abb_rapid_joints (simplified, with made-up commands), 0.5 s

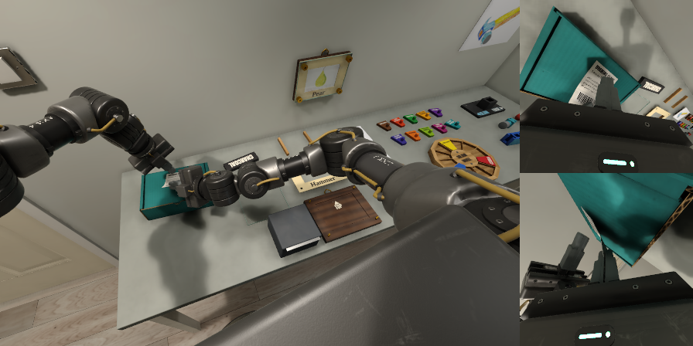R joints 58 23 -95 99 4 -41 9, 594 29 105, 68 58 -45, -61 11 -78, 0. L joints 86 2 -103 52 -61 12 -19, 658 24 110, 9 -28 -96, 30 -91 30, 0. Torso joints 761. Base. Head -26 52. Camera 118 -33 670, 56 -27 -78, -44 -90 0
T_ROB_R: MoveAbsJ [58.1,23.4,-95.3,99.2,4.5,-40.6,8.6], v10, fine, tool0;
T_ROB_R: g_MoveTo 0.3;
T_ROB_L: MoveAbsJ [86.1,2.4,-103.5,51.6,-60.5,11.5,-19.1], v10, fine, tool0;
T_ROB_L: g_MoveTo 0.0;
Set_torso [761.0];
Set_base [0.0,0.0,0.0];
Set_head [-25.8,51.5];

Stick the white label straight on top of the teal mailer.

T_ROB_R: MoveAbsJ [57.1,23.2,-95.8,98.7,6.1,-40.3,7.3], v20, fine, tool0;
T_ROB_R: g_MoveTo 0.0;
T_ROB_L: MoveAbsJ [83.4,0.4,-104.6,48.3,-58.4,11.1,-20.1], v60, fine, tool0;
T_ROB_L: g_MoveTo 0.3;
